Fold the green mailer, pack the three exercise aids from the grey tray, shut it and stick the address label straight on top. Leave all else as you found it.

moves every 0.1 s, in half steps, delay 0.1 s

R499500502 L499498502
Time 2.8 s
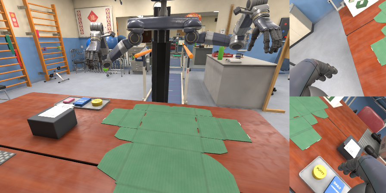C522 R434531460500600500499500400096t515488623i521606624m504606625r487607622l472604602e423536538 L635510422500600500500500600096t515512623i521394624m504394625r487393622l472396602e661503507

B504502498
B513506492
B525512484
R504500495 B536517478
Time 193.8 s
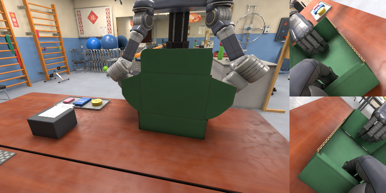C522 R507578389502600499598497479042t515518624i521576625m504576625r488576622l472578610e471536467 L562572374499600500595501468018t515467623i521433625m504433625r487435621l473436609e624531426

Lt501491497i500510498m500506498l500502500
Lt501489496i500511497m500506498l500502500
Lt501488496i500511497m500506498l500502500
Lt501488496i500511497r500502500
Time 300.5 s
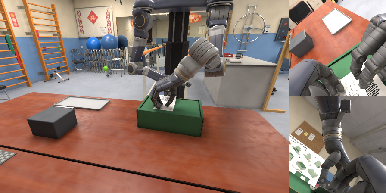C522 R529556395475546415487411456015t515531624i523561625m506561625r490539563l478540556e485545500 L524558380500600507596502473012t516464622i521439624m505437623r488435621l472431609e590531424

Rl500500502 Lt499507502
R502500501r500501502 Lm499498502
R501496503t499494501l500500501
R502494507t500493501
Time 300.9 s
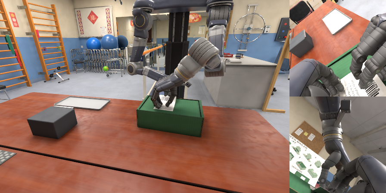C522 R529556395475546415487411456015t515531624i523561625m506561625r490540565l478540558e485545500 L524558380500600508596502473012t516464622i521438624m504436623r488435621l472431609e590531424

R504496512l501499501 Li500497501
R505496517t499496501 Lm500497502
R507496522e485498495 L506518502501500496500
R511498527
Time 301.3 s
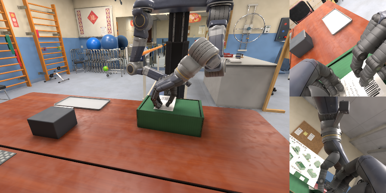C522 R529555396475546415487411456018t516528625i523561625m506561625r491540566l479539559e484545500 L524558380501600508596502472013t516465623i521437624m504437623r488435621l472431609e590531424

R514498533t499498500 Lt498507501
R508500526
R503500510t500500499
hold
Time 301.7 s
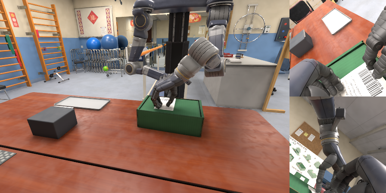C522 R531555402476546415487411456019t515527625i523561625m506561625r491540566l479539560e482544499 L524558380501600508596501473015t516467623i521436625m504437623r488434621l472431609e590531424

Rt499500500
Rt500501500
Lt499503501m500497502
Rt500502500 Lt499502501i500499500
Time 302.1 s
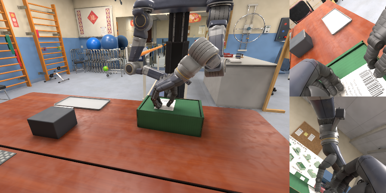C522 R532555402476546415487411456018t514528624i523561625m506561625r491540566l479539560e482544499 L524558380501600508596501472016t516468623i521436625m504437623r488434621l472431609e590531424

R501500498t500504500 Lm500498502
hold
hold
hold
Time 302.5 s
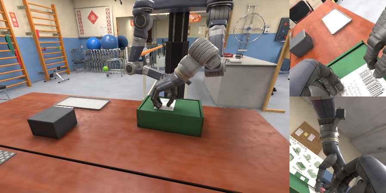C522 R532555401475546415487411456014t515532624i523561625m506561625r491540566l479539560e482544499 L524558380501600508596501472016t516468623i521436625m504437623r488434621l472431609e590531424

R482480508509500499500t500496500i500505500m500505500
R460458516517500495500t500487500i500513500m500513500 L506516502
R443448518521500495500t500483500i500517500m500517500 L506500502
R427448514523500495500e437468528 L506482506
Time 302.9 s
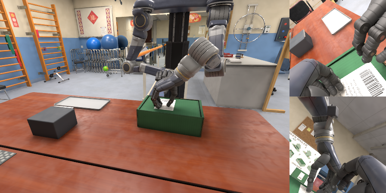C522 R526549404477554419485416448031t515524625i523570625m506570625r491540566l479539560e477542501 L524558380501600508596501472017t516468623i521436625m504436623r488434622l472431609e590531424

R416452508522500493500e437464533 L511474527m500498501
R411460504519500494500e447460541 L515476548t500503501i500498501e518518521
R410464502518502496500e457460544 L514496545m500499500
R413468499518502496500e466462541 L509514529
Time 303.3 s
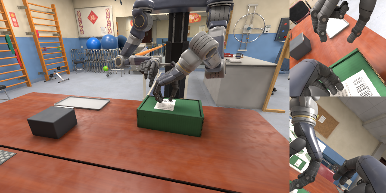C522 R507540406480568429482426435050t514514624i523579625m506579625r491540566l479539560e463534509 L527554386502600508596500473022t515471624i521434625m504434625r488433622l472431609e592533426

R423474496517500495500e475468536 L503526514
R439478497512500496500e480474525 L502530505
R468488499507500498500 L502520501
R491496501 L504510501
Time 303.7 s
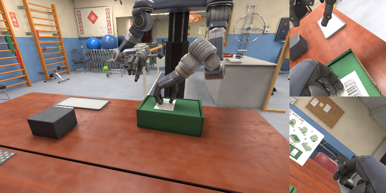C522 R491535405482576437479435427050t514514624i523579625m506579625r491540566l479539560e457527517 L527558389502600508596501473023t515472625i521434626m504434624r488433622l472431609e594536430

L504492506t499501500
L507474515
L509470533
L515484548
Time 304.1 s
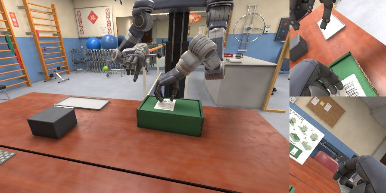C522 R491535405482576438479435427050t514514624i523579625m506579625r491540566l479539560e457526518 L528555391502600508596500473024t515473625i521434626m504434625r488433622l472431609e594536430

L511506536
L505520515
L501528503
L502528501
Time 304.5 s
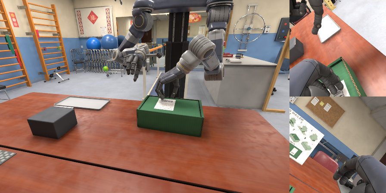C522 R491535405482576438479435427050t514514624i523579625m506579625r491540566l479539560e457526518 L530557397502600508596500473024t515473625i521434626m504434625r488433622l472431609e596539435

L502516501
hold
hold
Lt501500500m500499502
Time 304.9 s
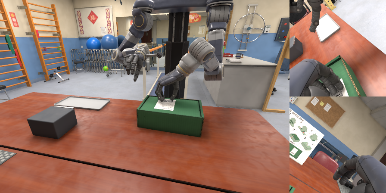C522 R491535406482576438479435427050t514514624i523579625m506579625r491540566l479539560e457526518 L530558397502600508596501472024t515473624i521434626m504434624r488433622l472431609e596539436

hold
R502500501 Lm499499502
L504506501t500504500i500496500m499493502r499495500l500495500
L504480501t500514500i500487500m499483502r500489500l501489500
L506448500t500524500i500480500m499472501r500485500l499480500
L522422497t500518500i500483500m500480499r500482500l500485500
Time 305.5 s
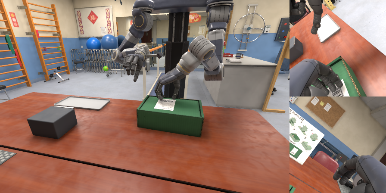C522 R491535405482576438479435427050t514514624i523579625m506579625r491540566l479539560e457526518 L530555397502600508596500473044t515482625i521425626m503423626r488425622l473423609e596539435

L545418493m501492499
L572438488t500502500m501501500l501498499e524486475
L593460482m500502500l500498499e552490478
L602472481e569490480
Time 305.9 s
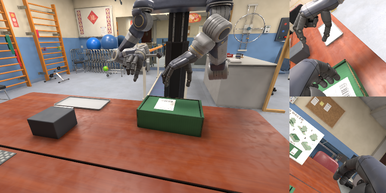C522 R491535405482576438479435427050t514514624i523579625m506579625r491540566l479539560e457526518 L542540394502600508596500473070t515496625i521411626m504410626r487410622l473410609e597536429

L602474481e582484478
L600472483e595474479
L598474482e599466484
L588478485e586466490
